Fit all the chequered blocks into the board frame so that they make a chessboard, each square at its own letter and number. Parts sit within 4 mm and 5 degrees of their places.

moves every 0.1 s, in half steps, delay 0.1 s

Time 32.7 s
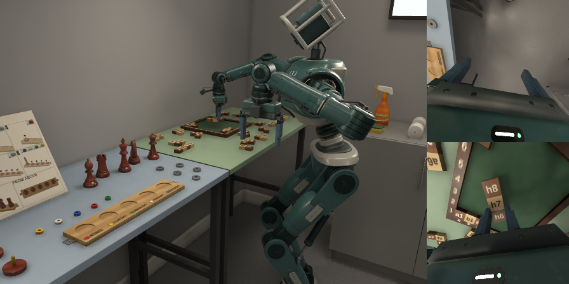C518 R507626748500600499491501600028e576554774 L536590537501600500583499445110e597565509

R500504619502562501500e524502506
R499506610500558500500e510498502
R498506592502548501500
R500506563502534501500
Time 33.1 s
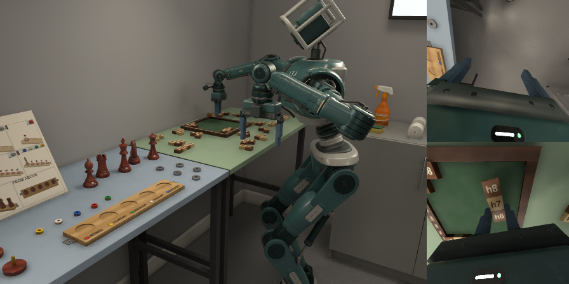C518 R507627774500600499538501593028e580555776 L536590537501600499583499445110e597565509

R499504534502518501500
R498506514500508500500
R498508504
R500508500
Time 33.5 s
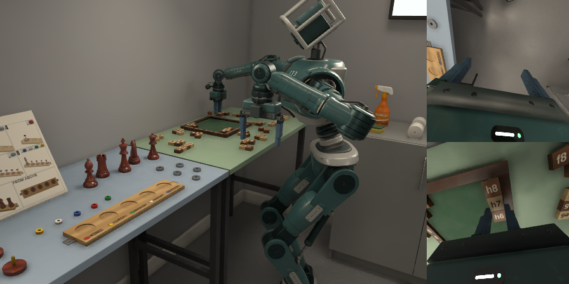C518 R507628784500600499554501584028e580556776 L536590537501600499583499445110e598565509

hold
R501502498
hold
hold
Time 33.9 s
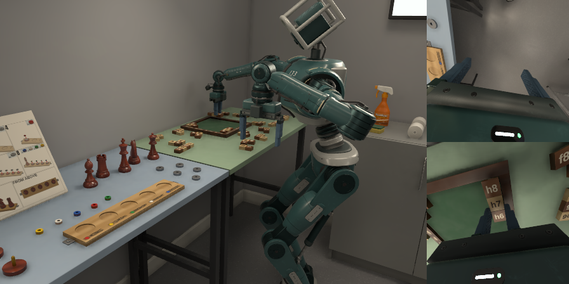C518 R507629784500600499554501584028e579556776 L536590537501600499583499445110e598565509

hold
R500502500
R503504499
R503506499
R501508498
R499508497
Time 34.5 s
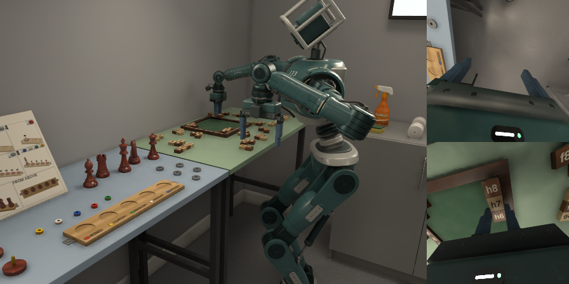C518 R507630784500600499554501584028e580556776 L536590537501600499583499445110e597565509

R500506500
R500506500
R500506500
R500508500
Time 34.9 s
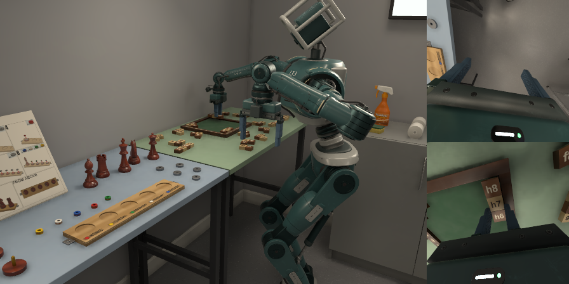C518 R507632783500600499554501584028e579557776 L536590537501600499583499445110e597565509

R500508500
R499510502
R499510502
R499508502
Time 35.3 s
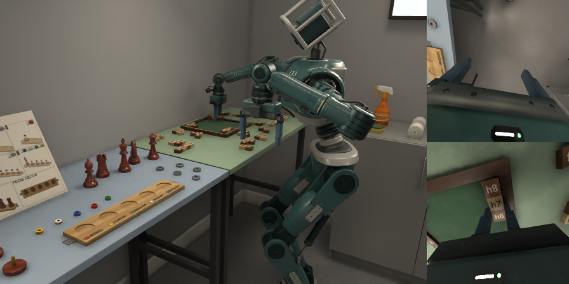C518 R507634784500600499554501584028e579557775 L536590537501600499583499445110e597565509

R499506502
R499504502500498500510
R500500500500498500506
R500500500500500500500
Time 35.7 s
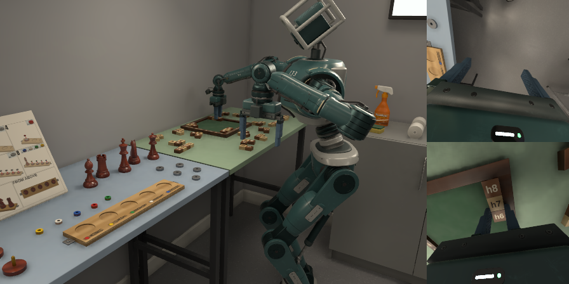C518 R507635784500600499553501585029e578557775 L536590537501600499583499445110e597565509

hold
hold
hold
R500486500
R501472503500502500500
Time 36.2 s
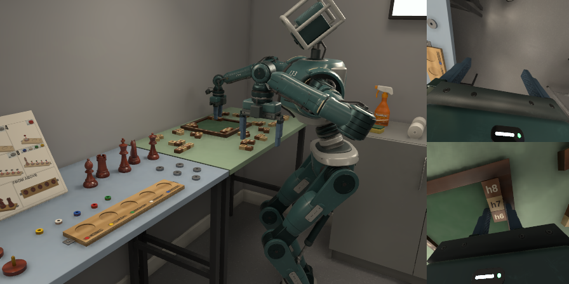C518 R507635784500600499553501585034e578557775 L536590537501600499583499445110e598565509

R502462512503512503500
R504462526504524506500
R508472547507542509500
R512482564512556512539
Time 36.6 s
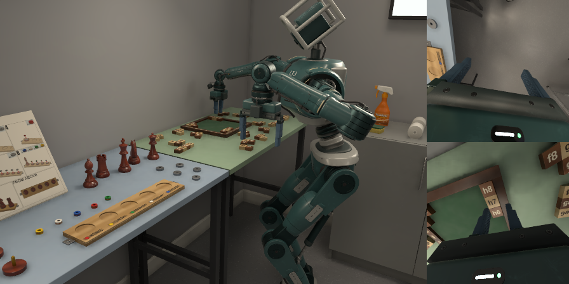C518 R508627788497600502564501577034e582557776 L536590537501600499583499445110e598565509

R515492572517564511500
R516498576519568512500
R516500576520566510500
R518500575519566506500
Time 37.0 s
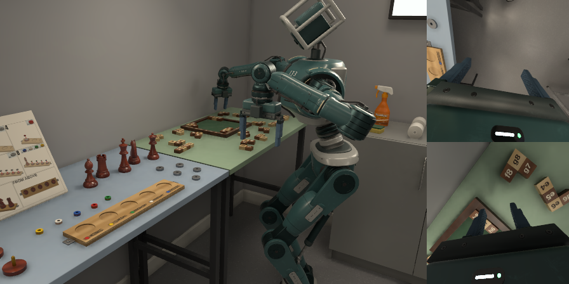C518 R511626804492598517593501538057e587558777 L536590537501600499583499445110e598565509

R520500576521566502500e481492494
R521502574522566500500e468490493
R518504566520560500500e463494491
R518508555516550498500
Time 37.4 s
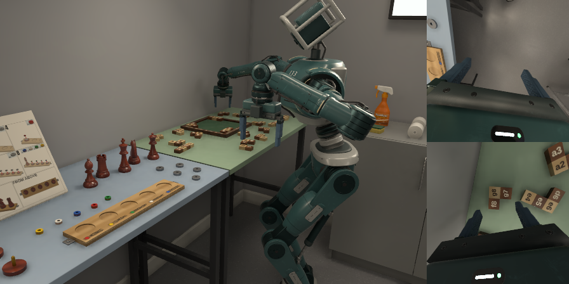C518 R515626820503594533599501489073e583557777 L536590537501600499583499445110e598565509

R512506538512534498500
R507504520507518499500
R505506509503508499500
R501506503501502498500
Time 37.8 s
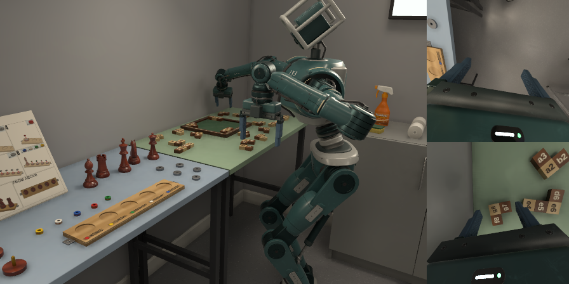C518 R518627827512592538594501467073e576557775 L536590537501600499583499445110e598565509

R500504500
R498502499500500500500
R500500500
hold
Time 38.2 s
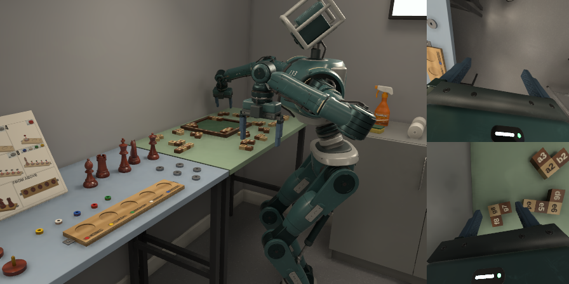C518 R518628827513592538594501467073e576557775 L536590537501600499583499445110e598565509

R500500500
R502508501
R502516501
R502524501
R502528501
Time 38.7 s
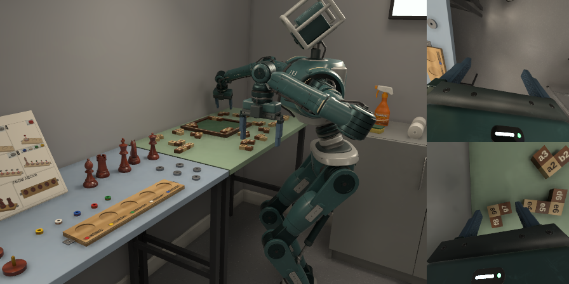C518 R518630828513592538594501467073e575558774 L536590537501600499583499445110e598565509

R502526501
R500522500
R500516500
R498510499
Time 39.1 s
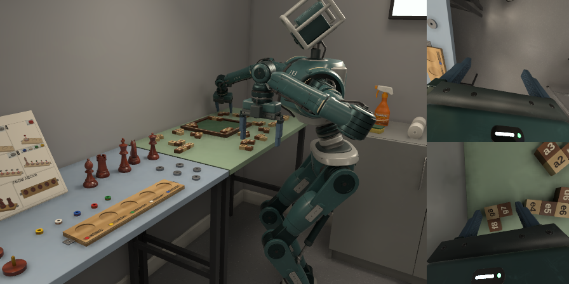C518 R518636828513592538594500467073e574559774 L536590537501600499583499445110e598565509

hold
R500500500
R500500500500500500474
R500500500
hold
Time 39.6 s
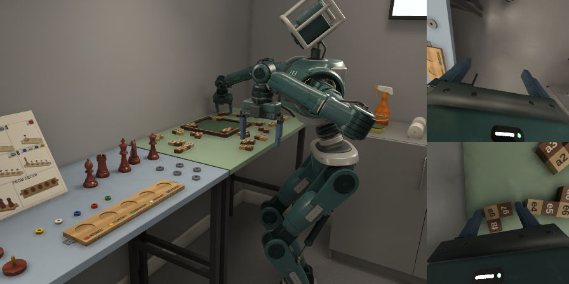C518 R518637828513592538594501467073e573560774 L536590537501600499583499445110e598565509

hold
hold
hold
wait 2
R500490500
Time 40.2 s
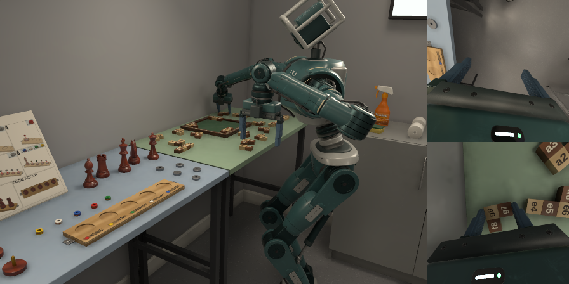C518 R518637828513592538594500467058e573560774 L536590537501600499583499445110e598565509

R499478497
R492468484500502500500
R484464465500504500500
R472464438500508500500
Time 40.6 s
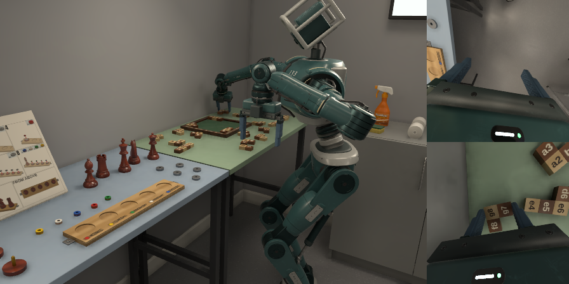C518 R517633826513592538594501466058e575558774 L536590537501600499583499445110e598565509

R462470419500512500500
R454478407500514500500
R454488403498514499500
R454496403498514499500
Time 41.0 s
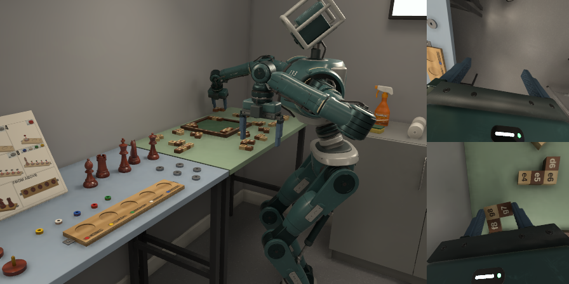C518 R510626810516592537591501459058e572556773 L536590537501600499583499445110e598565509

R457502406500514500500
R460506414500512500500
R466508425498510499500
R478506449498508499500
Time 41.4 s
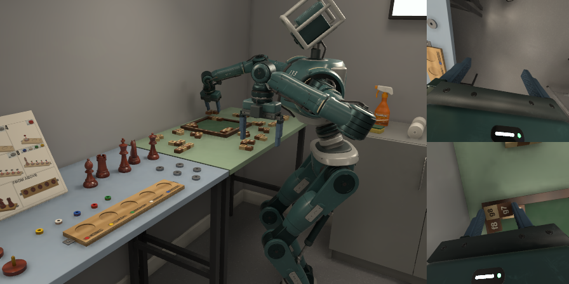C518 R500626788520592535586501449058e560555768 L536590537501600499583499445110e598565509

R486506472
R494508489500502500500
R499508497
R500506500
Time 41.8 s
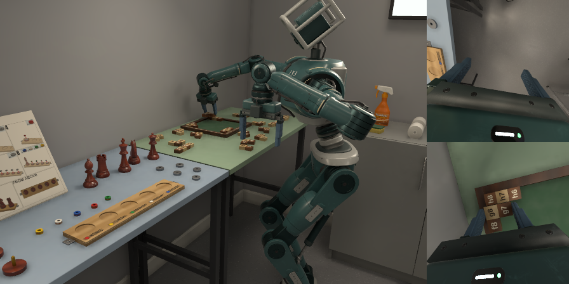C518 R497628782521592534584500446058e557556766 L536590537501600499583499445110e598565509

R501504503
hold
R500502500
hold
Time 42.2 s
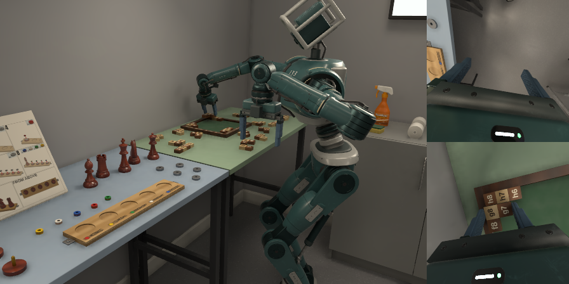C518 R497628782521592534584500446058e557556766 L536590537501600499583499445110e598565509

hold
hold
R500502500
R500506500
R500508500
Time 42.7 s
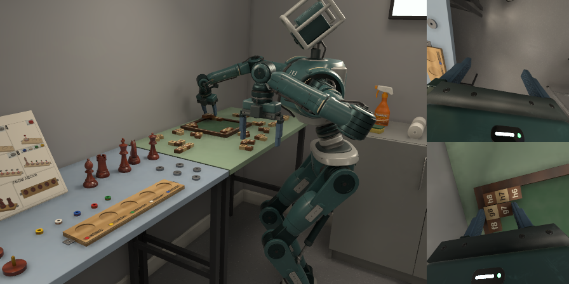C518 R497629782521592534585500447058e557556766 L536590537501600499583499445110e598565509

R500506500
R500506500
R500506500
R500506500
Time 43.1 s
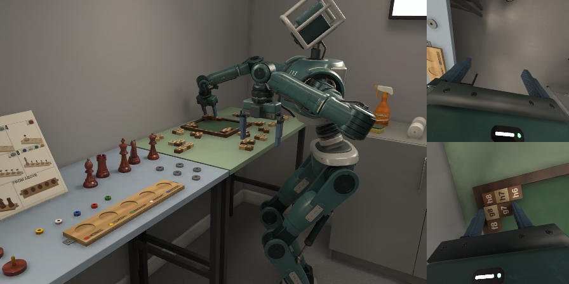C518 R497631782521592534585500447058e557557766 L536590537501600499583499445110e598565509

R501506503
R501508503
R502510501
R500510500
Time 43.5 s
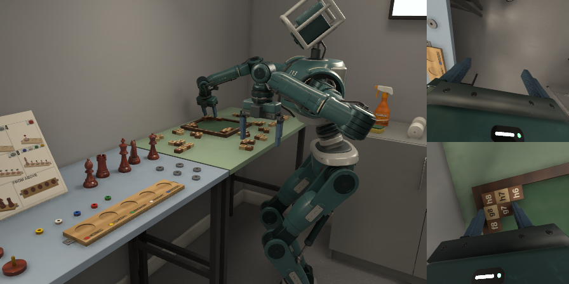C518 R497632782521592534584500447058e557557766 L536590537501600499583499445110e598565509

R497510501
R497508501
R500504500500500500510
R500502500500500500506
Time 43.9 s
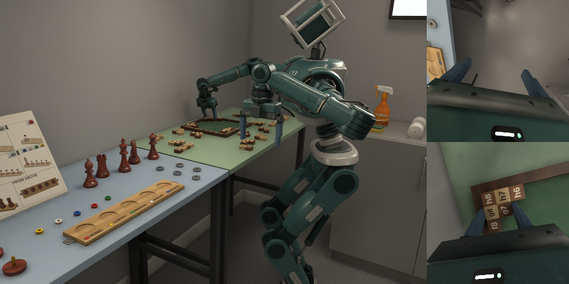C518 R497634783521592534584500446059e556558765 L536590537501600499583499445110e598565509

hold
hold
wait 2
R500486500
R499472497500498500500
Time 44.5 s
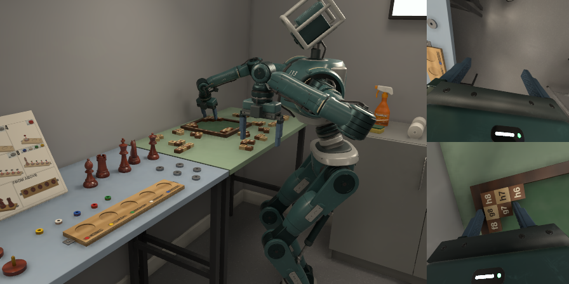C518 R497634783521592534584500446064e556558765 L536590537501600499583499445110e598565509

R491464481497490501500
R483464458495480502500
R471472429492468503500
R463484406490456504509e489482491
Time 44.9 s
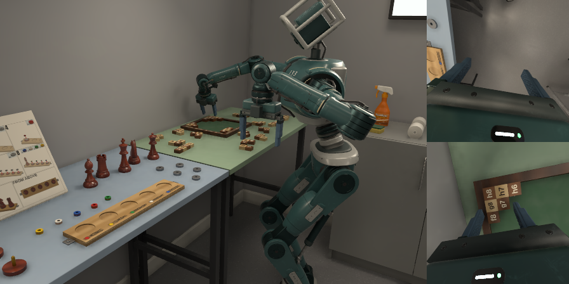C518 R495627778518592534588500453064e557556766 L536590537501600499583499445110e598565509

R458494393488448503500
R459500387487446501500
R457502384487446501500
R457502384487446501500
